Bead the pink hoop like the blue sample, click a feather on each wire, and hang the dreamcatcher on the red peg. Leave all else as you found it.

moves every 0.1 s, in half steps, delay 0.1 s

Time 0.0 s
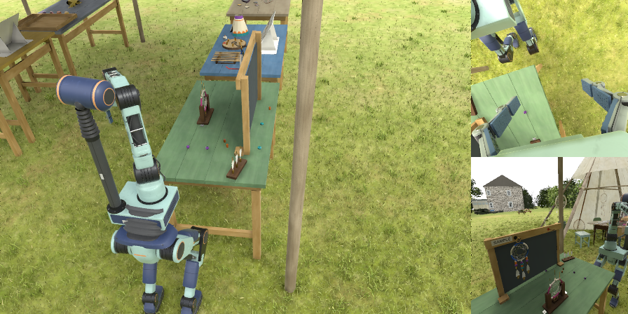C538 R342758662500600499402501519138e383678585

hold
B500498500
B501494500
B502489500
B503483500
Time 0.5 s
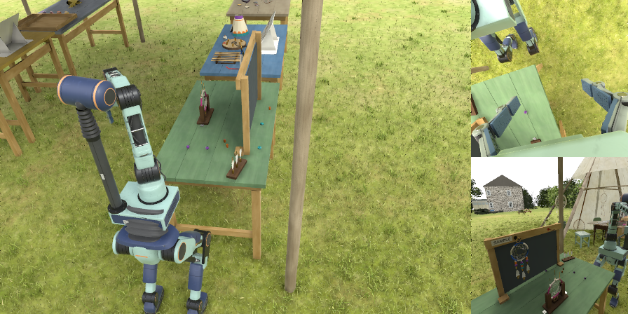C538 R344758662501600499402501519138e384678585

B504478500
B505473500
B505469500
B505467500
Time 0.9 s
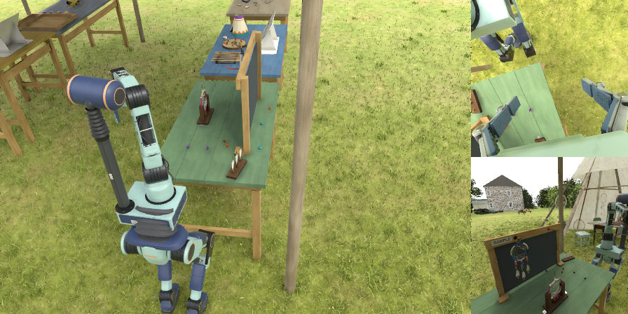C538 R356759662501600499402501519138e396678585

B506466500
B506465500
B506464500
B506466500
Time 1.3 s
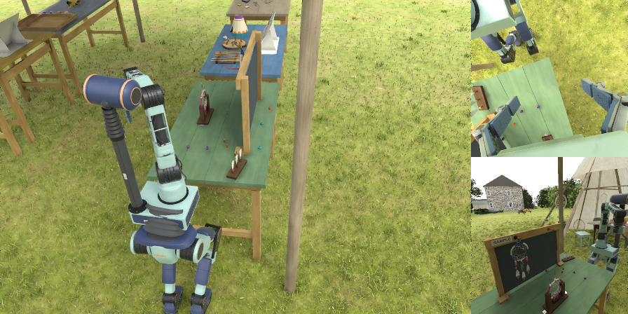C538 R372758661501600499402501519138e412678585

B506468500
B505470500
B504474500
B504478500
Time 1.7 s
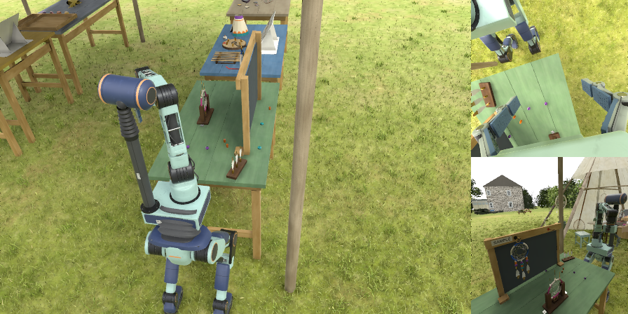C538 R385758661500600499402501519138e425678584

B503484500
B502489500
hold
hold
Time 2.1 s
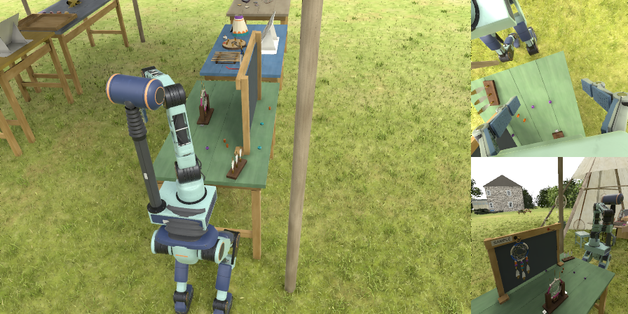C538 R390758661500600499402500519138e431678584

hold
hold
hold
R500498500
R500492500e500492500
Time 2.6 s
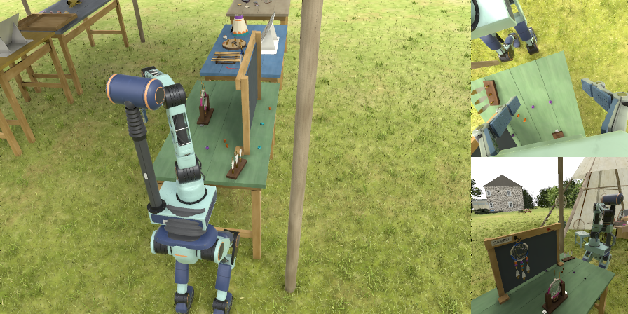C538 R390758661501600499402501519138e430678584

R500482500e500482500
R500472500e500470500
R500462500e500462500
R500452500e500458500
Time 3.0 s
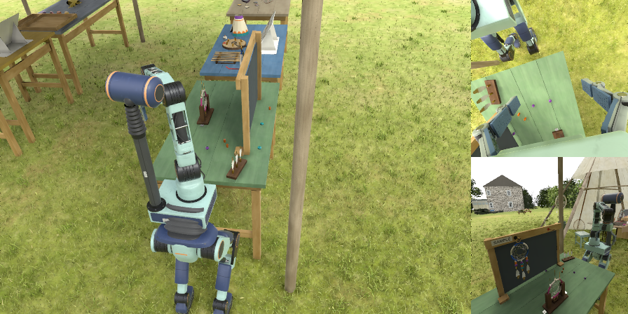C538 R390754661501600499402501519138e430672584

R500448500e500458498
R500452500e500460500
R500460500e500460500
R500462500e500460500
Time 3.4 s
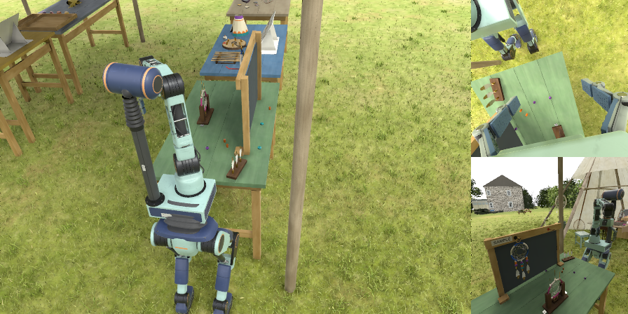C538 R390743661500600499402501519138e430663584

R500460500e500460500
R500460500e500460500
R500460500e500460500
R500462500e500460500
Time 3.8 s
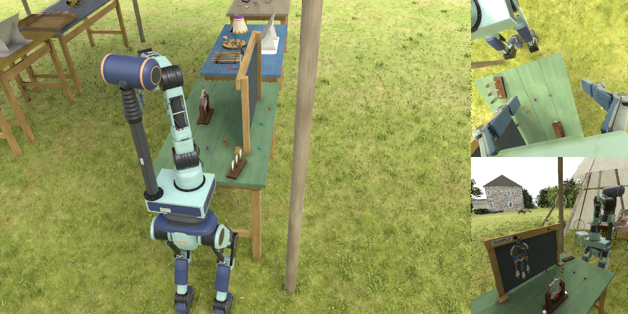C538 R390734661500600499402501519138e430654584

R500460500e500458500
R500460500e500458500
R500460500e500458500
R500460500e500458500
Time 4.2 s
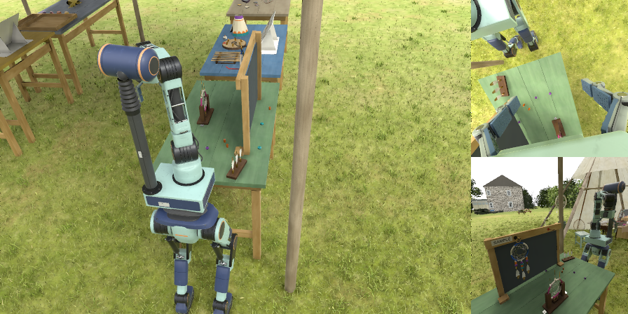C538 R390725661501600499402501519138e430645584

R500460500e500458500
R500458500e500458500
R500460500e500460500
R500462500e500460500
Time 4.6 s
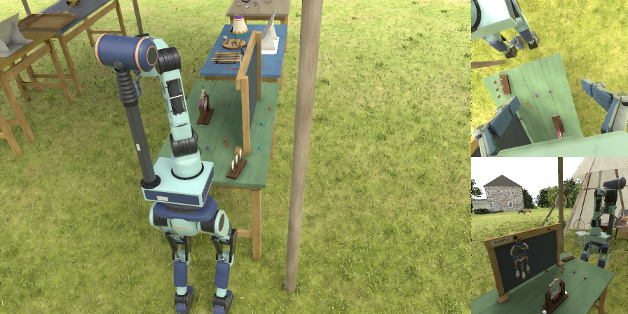C538 R390716661501600499402501519138e430636584

R500470500e500460502
R500480500e500468502
R500490500e500484502
hold
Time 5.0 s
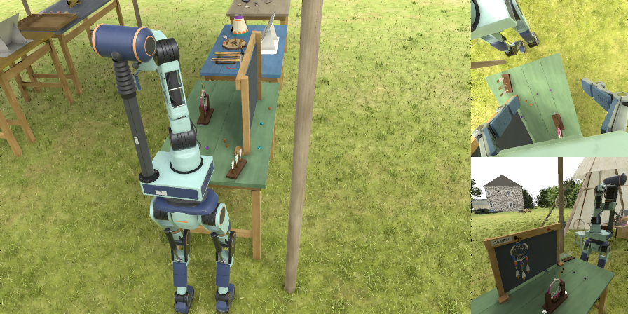C538 R390711661501600499402501519138e430630584

hold
R509528513497512506460
R515560526493522511460
R521578534490528515460
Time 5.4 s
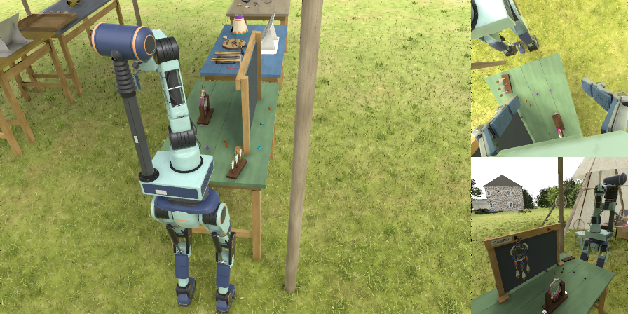C538 R391715662498600498403498525135e430630588

R522584536488532517460
R524586537488534517460
R524588539490534517460
R524588537490534515460
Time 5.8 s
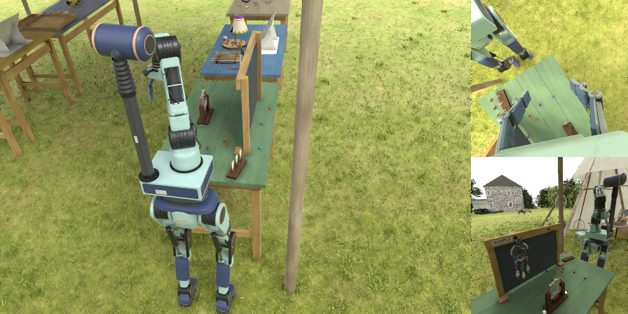C538 R396733671485598491413491548082e430634601

R525584535490532515472
R524586537492532517500
R524586539492534517500
R524586537490534515500
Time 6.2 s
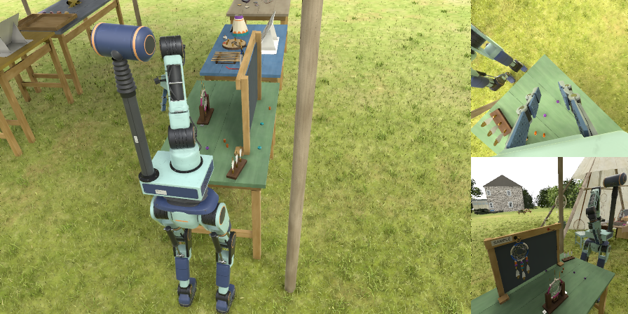C538 R401753679470595488428486568046e433640616

R524586537490532515500
R522586536490532517500
R524586539490534517500
R524586539490534515500
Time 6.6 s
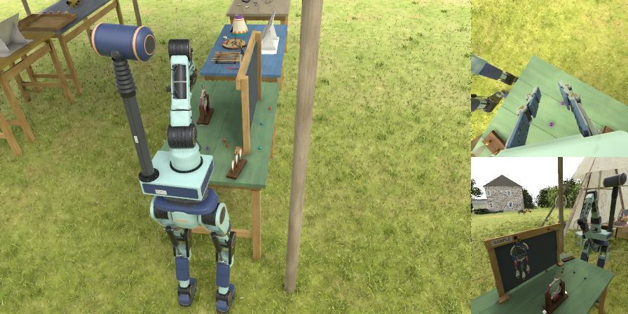C538 R405772687456589489450486585046e440651632

R522584536492532515500
R522588536492534517500
R524586539490534517500
R524588539490534515500
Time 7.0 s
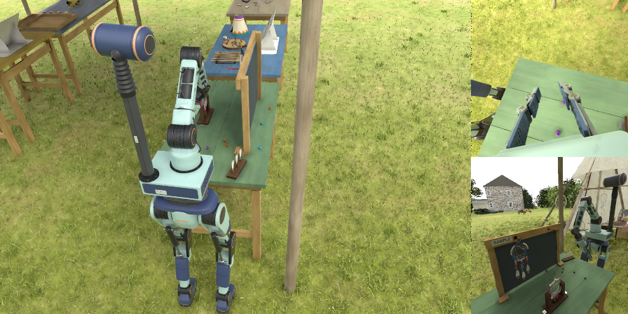C538 R410791695444583495474488596046e450667645

R522586538490534515500
R522584538490534515500
R524584537492534515500e541586528
R521574532493530513500
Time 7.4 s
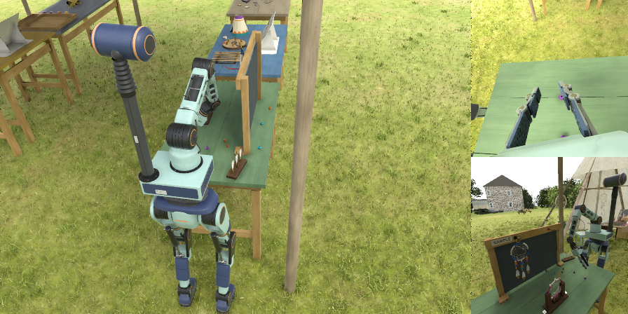C538 R415810703434575503499496600046e459686653

R517558526495524512500
R508532517497514506500
R503512506500506502500
hold
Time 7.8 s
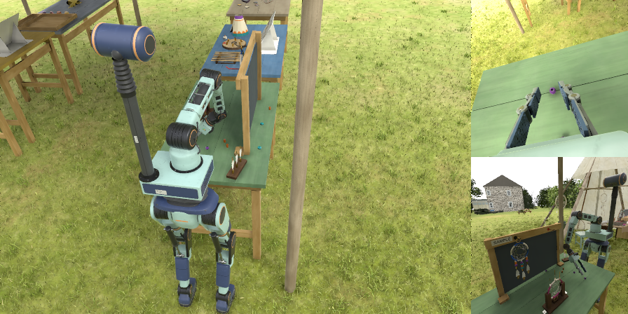C538 R418820708430571509514500599046e463696655

R500500500
hold
hold
hold
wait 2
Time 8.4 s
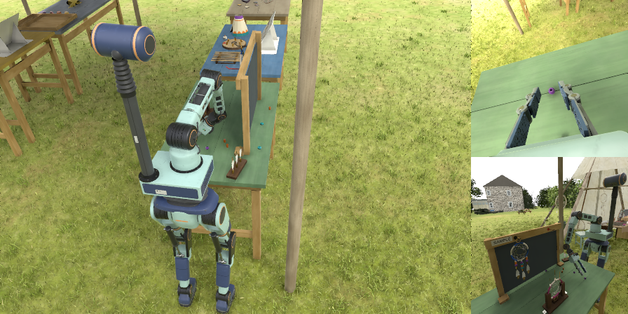C538 R418820708430571510514500599046e463696655

R490518501500500500490
R481534504
R479542504
R486536503
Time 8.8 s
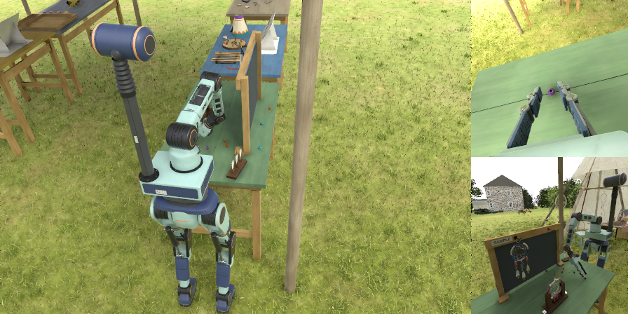C538 R415826709430571510514500599036e462701657

R492528501
R498518502
hold
R500502500
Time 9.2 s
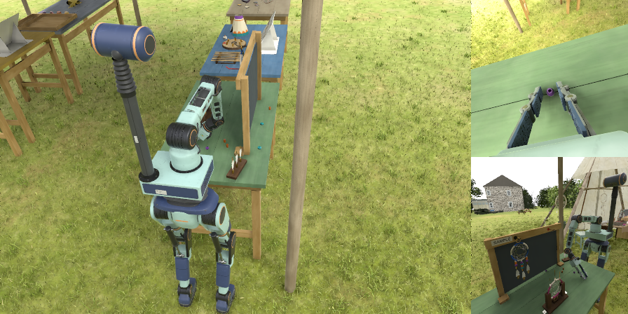C538 R414831709430571510514500599036e462705658

hold
R500500500500500500478
hold
hold
hold
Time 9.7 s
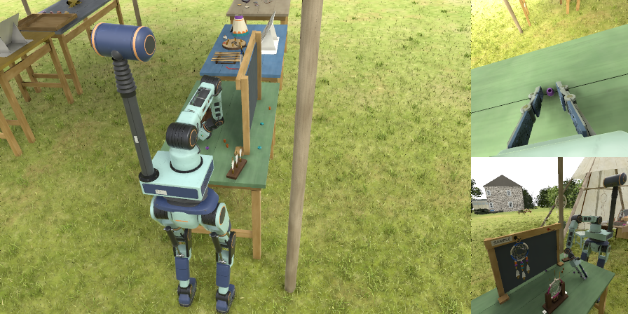C538 R414831709430571510514500599025e462705658

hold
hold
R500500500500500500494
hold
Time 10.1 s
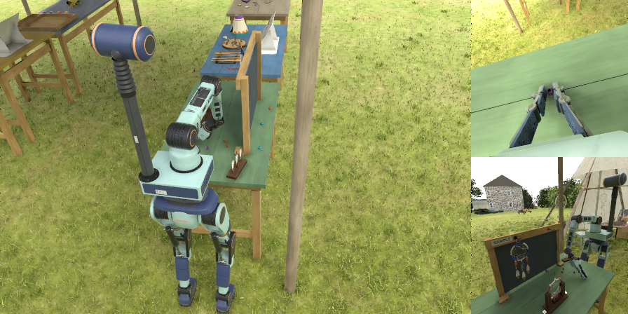C538 R414831709430571510514500599018e462705658

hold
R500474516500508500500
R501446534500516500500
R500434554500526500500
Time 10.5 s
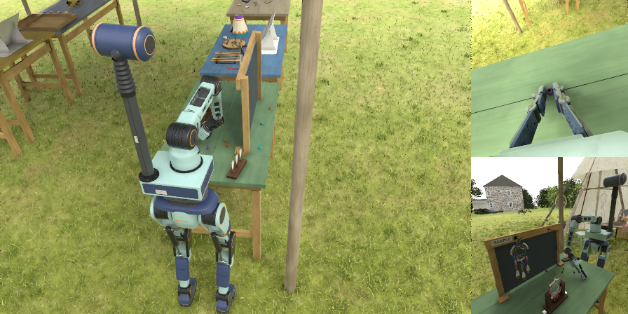C538 R414827712431571513518500598018e462700657

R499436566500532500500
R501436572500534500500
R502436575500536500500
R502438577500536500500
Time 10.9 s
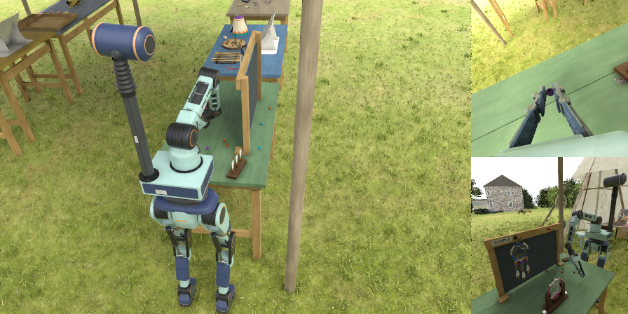C538 R414813726436571529541500591018e459690655

R502436577502536500500
R500434574502538500500
R502436575500538500500
R502436575500536500500
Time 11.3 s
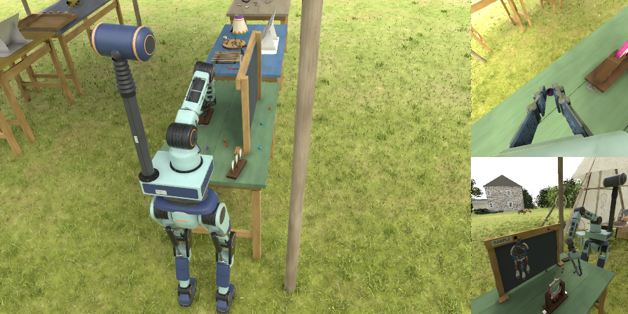C538 R414799742446571545564500577018e454682653

R502436577502536500500
R502436577502538500500
R502438575500538500500
R502436577500536500500
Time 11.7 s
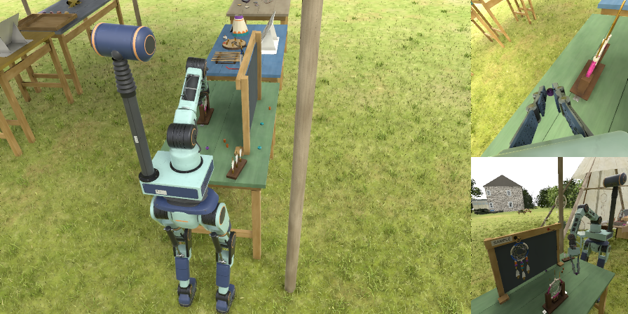C538 R414785759460571558583501556018e443677652

R504436577502536498500
R504436577502538498500
R502438577502538500500
R502438577502536500500
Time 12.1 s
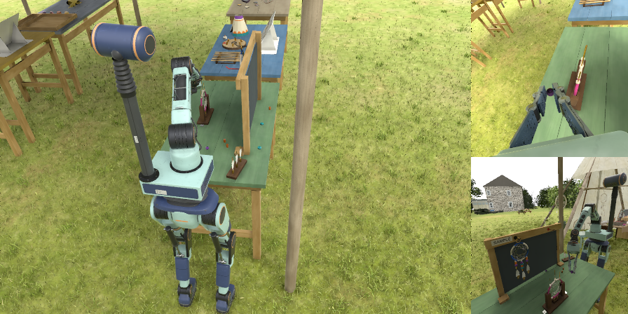C538 R414771775477571566595501533018e423680652

R502436575502536500500
R499444564502532498500
R499458550502526498500
R499478530502514500500
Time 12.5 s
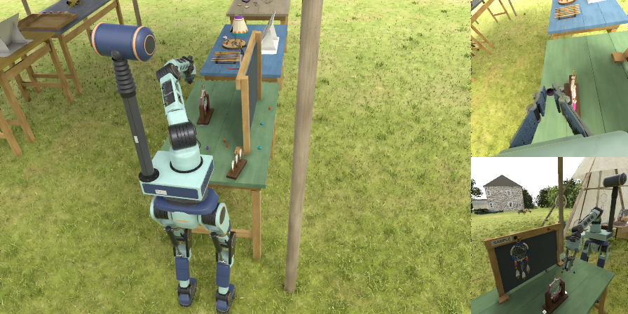C538 R414758790494571570600500509018e411693655

R501492512502506500500
hold
R500500500
hold
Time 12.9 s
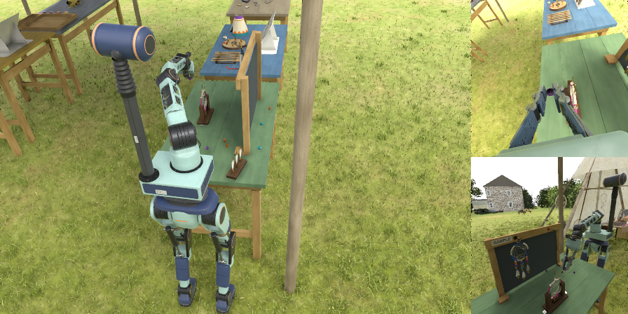C538 R414756792498571571600500504018e411695656

hold
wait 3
R522502504
R545506511
R561508514
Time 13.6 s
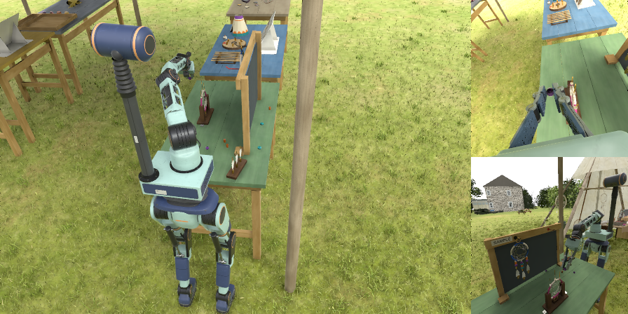C538 R417756793498571571600499504018e414697657

R563510514
R555508514
R545510511
R527514507
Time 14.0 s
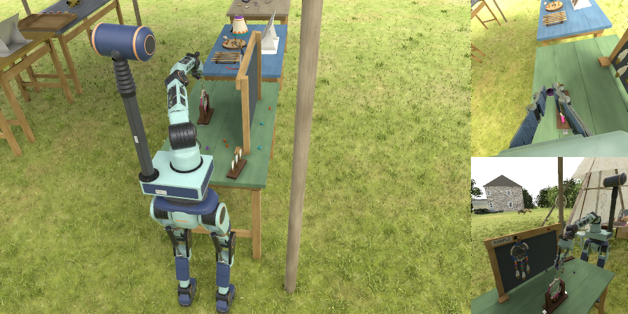C538 R430759796498571571600500504018e424701660

R510516503
R502522500
R500530500
R500542500
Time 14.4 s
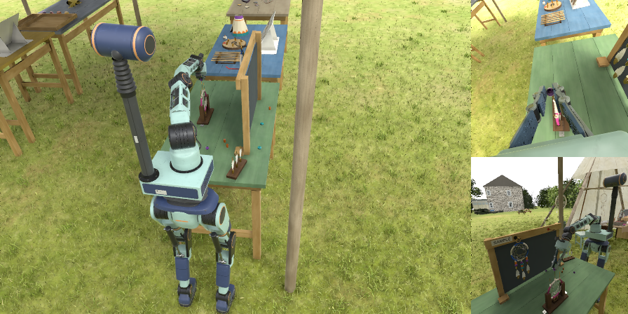C538 R432763797498571571600500504018e425704661

R500550500
R500556500
R500552500
R500542500
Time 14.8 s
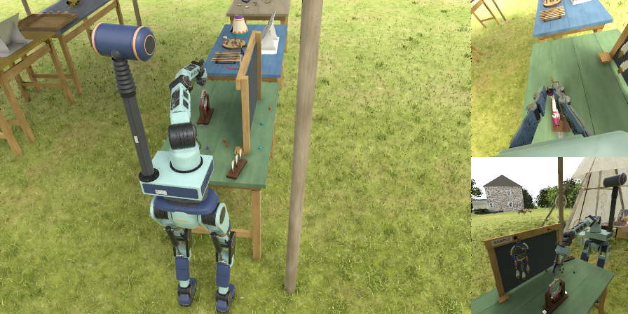C538 R432774797498571571600500504018e425710661

R500528500
R500514500
R500504500
hold
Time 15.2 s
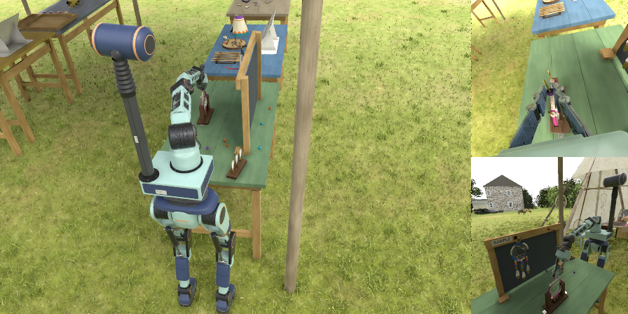C538 R432779797497571571600500504018e425712662

hold
R500500500500500500510
R500500500500500500507
hold
hold
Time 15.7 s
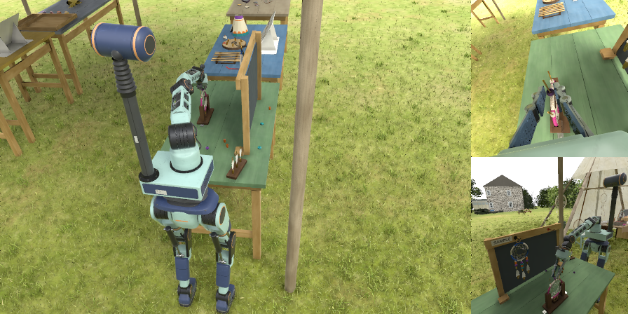C538 R432779797497571571600500504025e425712662

hold
hold
R500462500
R500424498
R501404492
